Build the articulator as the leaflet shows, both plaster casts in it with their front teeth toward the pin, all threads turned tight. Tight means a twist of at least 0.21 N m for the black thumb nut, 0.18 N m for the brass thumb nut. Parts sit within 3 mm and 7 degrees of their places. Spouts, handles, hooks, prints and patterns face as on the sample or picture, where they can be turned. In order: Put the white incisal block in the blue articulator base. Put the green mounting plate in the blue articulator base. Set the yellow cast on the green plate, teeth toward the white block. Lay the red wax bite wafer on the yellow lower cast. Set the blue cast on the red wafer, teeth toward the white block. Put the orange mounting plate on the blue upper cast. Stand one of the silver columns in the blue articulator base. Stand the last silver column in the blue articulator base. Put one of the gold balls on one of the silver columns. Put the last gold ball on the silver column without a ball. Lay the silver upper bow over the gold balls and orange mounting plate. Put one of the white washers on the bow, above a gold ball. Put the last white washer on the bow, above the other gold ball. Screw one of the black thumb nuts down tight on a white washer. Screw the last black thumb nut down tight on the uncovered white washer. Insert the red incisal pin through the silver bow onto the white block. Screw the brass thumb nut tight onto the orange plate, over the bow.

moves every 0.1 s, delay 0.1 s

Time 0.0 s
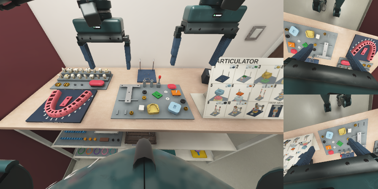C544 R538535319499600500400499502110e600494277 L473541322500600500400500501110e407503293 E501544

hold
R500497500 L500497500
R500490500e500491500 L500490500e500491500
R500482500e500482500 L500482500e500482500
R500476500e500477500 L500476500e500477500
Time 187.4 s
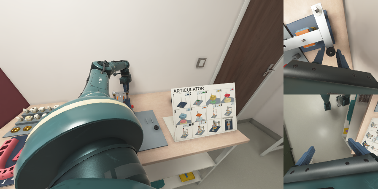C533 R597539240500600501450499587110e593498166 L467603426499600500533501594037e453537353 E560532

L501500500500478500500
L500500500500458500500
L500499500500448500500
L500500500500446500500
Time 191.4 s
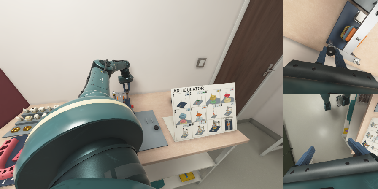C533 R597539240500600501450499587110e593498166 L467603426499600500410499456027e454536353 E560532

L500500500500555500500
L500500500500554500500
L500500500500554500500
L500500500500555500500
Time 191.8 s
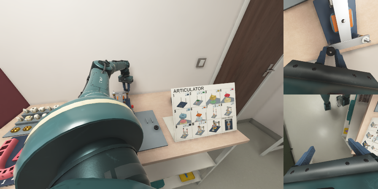C533 R597539240500600501450499587110e593498166 L467603426499600500405499532027e454537353 E560532

L500500500500555500500
L500500500499554500500
L500500500499554500500
L500500500500555500500
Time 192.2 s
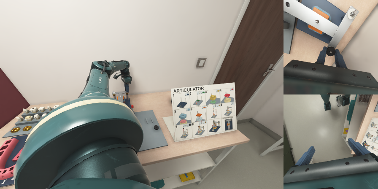C533 R597539240500600501450499587110e593498166 L467603426499600500465500594027e454537353 E560532

L500500500500551499500
L500500500500532499500
L500500500500513500500
hold
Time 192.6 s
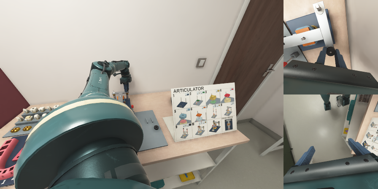C533 R597539240500600501450499587110e593498166 L467603426499600500530500595027e453538353 E560532

hold
L500500500500500500510
hold
hold
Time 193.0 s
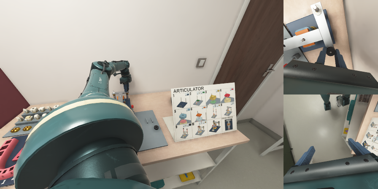C533 R597539240500600501450499587110e593498166 L467603426499600500533500595027e453538353 E560532

hold
L500500500500496500500
L500500500500478500500
L500500500500458500500
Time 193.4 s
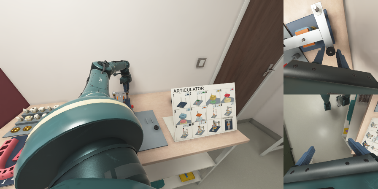C533 R597539240500600501450499587110e593498166 L467603426499600500531500595037e453538353 E560532

L500500500500448500500
L500499500500446500500
L500500500500445500500
L500500500500446500500
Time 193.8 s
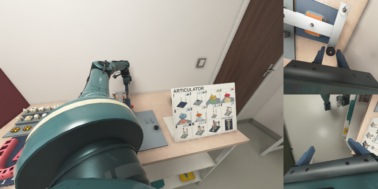C533 R597539240500600501450499587110e593498166 L467603426499600500474500597037e453537353 E560532

L500500500500446500500
L500500500500446500500
L500500500500445500500
L500500500500446500500
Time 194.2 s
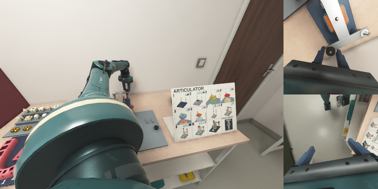C533 R597539240500600501450499587110e593498166 L467603426499600500413499550037e454537353 E560532

L500500500500446500500
L500500500500445500500
L500500500500445500500
L500500500500446500500
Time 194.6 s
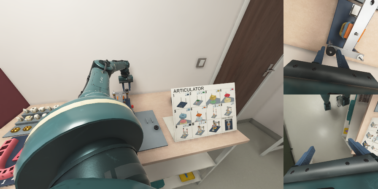C533 R597539240500600501450499587110e593498166 L467603426499600500407499464037e454536353 E560532

L500500500500446500500
L500500500500446500500
L500500500500445500500
L500500500500446500500
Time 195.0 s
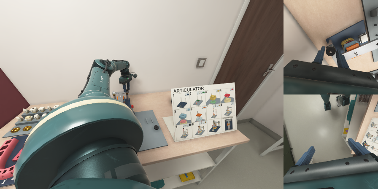C533 R597539240500600501450499587110e593498166 L467603426499600500459499409037e454536353 E560532

L500500500500446500500
L500500500500449500500
L500500500500467500500
L500500500500487500500
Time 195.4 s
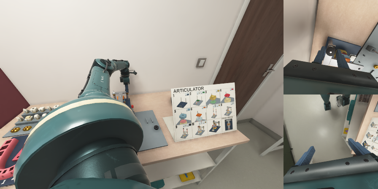C533 R597539240500600501450499587110e593498166 L467603426499600500533500406037e455535353 E560532

hold
L500500500
L500500500500500500485
hold
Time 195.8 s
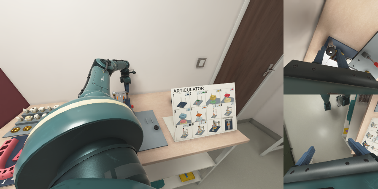C533 R597539240500600501450499587110e593498166 L467603426499600500544500410037e455535353 E560532

hold
hold
L500500500500504500500
L500500500500522500494
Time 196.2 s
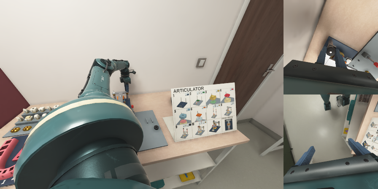C533 R597539240500600501450499587110e593498166 L467603426499600500544500410027e455535353 E560532

L500500500500542500500
L500500500500552500500
L500500500500554500500
L500500500500555500500
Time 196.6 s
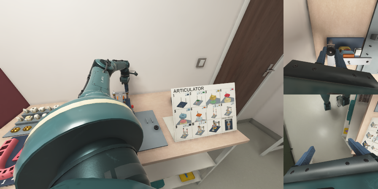C533 R597539240500600501450499587110e593498166 L467603426499600500487499401027e455535353 E560532

L500500500500555500500
L500500500500555500500
L500500500500554500500
L500500500500554500500
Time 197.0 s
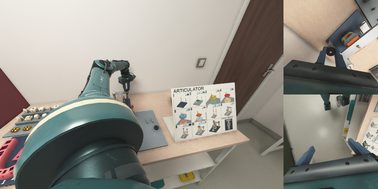C533 R597539240500600501450499587110e593498166 L467603426499600500420499440027e454536353 E560532

L500500500500555500500
L500500500500555499500
L500500500500554499500
L500500500500554500500
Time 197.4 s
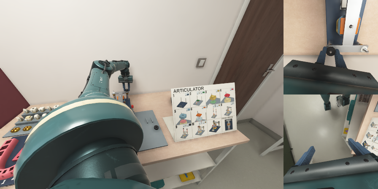C533 R597539240500600501450499587110e593498166 L467603426499600500401499514027e454537353 E560532

L500500500500555500500
L500500500500555500500
L500500500500555500500
L500500500500555500500
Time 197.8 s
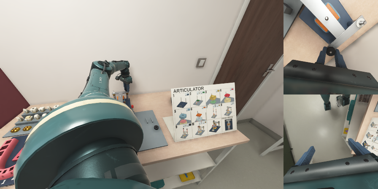C533 R597539240500600501450499587110e593498166 L467603426499600500440499580027e453537353 E560532

L500500500500554500500
L500500500499554500500
L500500500499551500500
L500500500500533500500
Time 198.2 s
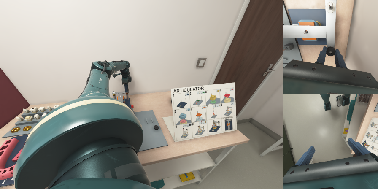C533 R597539240500600501450499587110e593498166 L467603426499600500513500599027e453538353 E560532

L500500500500513500500
hold
hold
L500500500500500500510
hold
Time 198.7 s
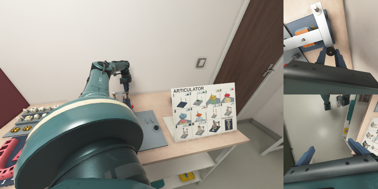C533 R597539240500600501450499587110e593498166 L467603426499600500532500595027e453538353 E560532

hold
hold
L500500500500496500500
L500500500500478500500
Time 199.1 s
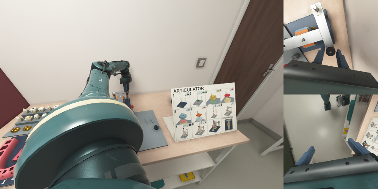C533 R597539240500600501450499587110e593498166 L467603426499600500532500595037e453538353 E560532

L500500500500459500500
L500500500500448500500
L500500500500446500500
L500500500500446500500
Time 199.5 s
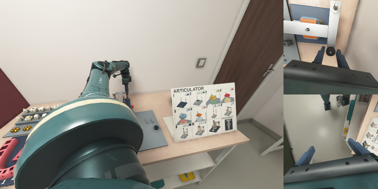C533 R597539240500600501450499587110e593498166 L467603426499600500484500599037e453537353 E560532

L500500500500445500500
L500500500500445500500
L500500500500445500500
L500500500500446500500
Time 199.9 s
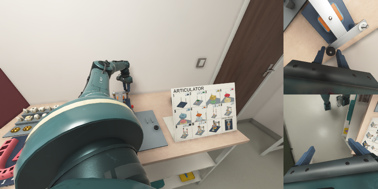C533 R597539240500600501450499587110e593498166 L467603426499600500419499558037e454537353 E560532

L500499500500446500500
L500499500500445500500
L500500500500445500500
L500500500500446500500
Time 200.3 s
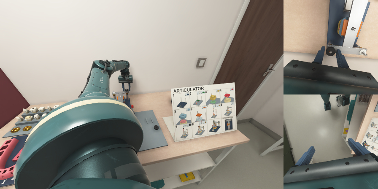C533 R597539240500600501450499587110e593498166 L467603426499600500401499483037e454536353 E560532

L500500500500446500500
L500500500500446500500
L500500500500446500500
L500500500500446500500
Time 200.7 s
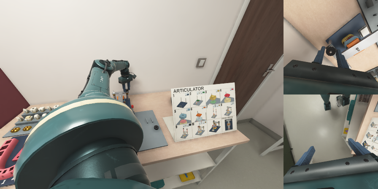C533 R597539240500600501450499587110e593498166 L467603426499600500442499419037e454536353 E560532

L500500500500445500500
L500500500500445500500
L500500500500449500500e505494502
L500500500500468500500
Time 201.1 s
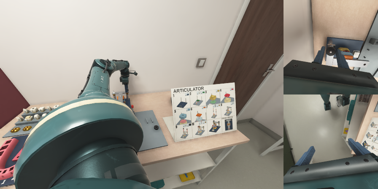C533 R597539240500600501450499587110e593498166 L467603426499600500517500401037e455535353 E560532

L500500501500488500500
L500501500500498500500
hold
hold
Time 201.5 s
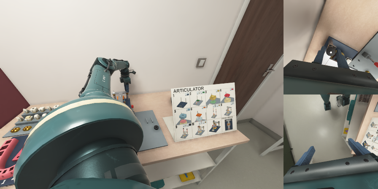C533 R597539240500600501450499587110e593498166 L467603426499600500544500410037e456534353 E560532

L500500500500501500485
hold
hold
hold
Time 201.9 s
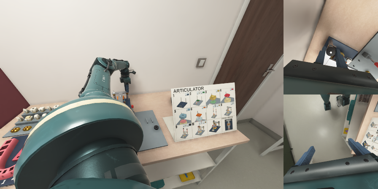C533 R597539240500600501450499587110e593498166 L467603426500600500544500410027e456534353 E560532

L500499500500503500500
L500499500500521500494
L500500500500542500500
L500500500500552500500
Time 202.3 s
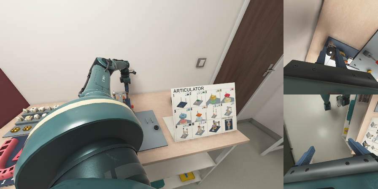C533 R597539240500600501450499587110e593498166 L467603426500600500533500406027e456534353 E560532

L500500500500554500500
L500500500500554500500
L500499500500555500500
L500499500500554500500
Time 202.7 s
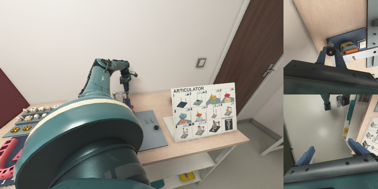C533 R597539240500600501450499587110e593498166 L467603426499600499458499409027e455535353 E560532

L500499500500555500500
L500499500500555500500
L500499500500555500500
L500499500500554500500
